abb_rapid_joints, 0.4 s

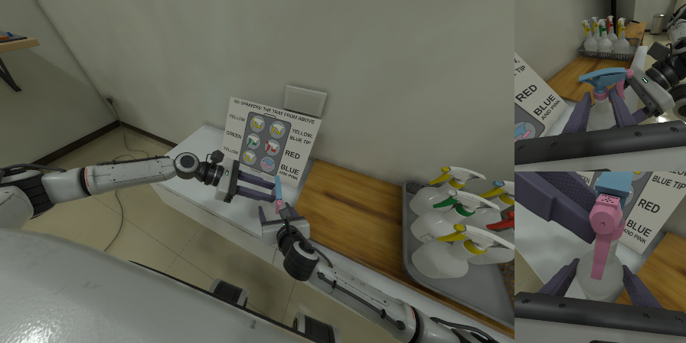R joints 30 19 -79 104 -15 -59 64, 464 70 444, 73 39 -56, 46 -89 0, 88. L joints 42 60 -68 106 125 -30 -69, 455 86 551, 26 -87 -42, -95 -30 4, 39. Torso joints 31. Base. Camera 145 25 999, 63 21 -74, 32 -95 0
T_ROB_R: MoveAbsJ [30.0,18.6,-78.6,103.9,-14.9,-59.4,63.8], vmax, fine, tool0;
T_ROB_R: g_MoveTo 87.7;
T_ROB_L: MoveAbsJ [42.2,60.4,-67.5,106.4,124.8,-30.0,-69.4], vmax, fine, tool0;
T_ROB_L: g_MoveTo 39.2;
Set_torso [31.4];
Set_base [0.0,0.0,0.0];

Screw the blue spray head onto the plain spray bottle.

T_ROB_R: g_MoveTo 82.5;
T_ROB_L: MoveAbsJ [51.4,70.7,-75.1,118.2,108.8,-24.8,-52.3], vmax, fine, tool0;
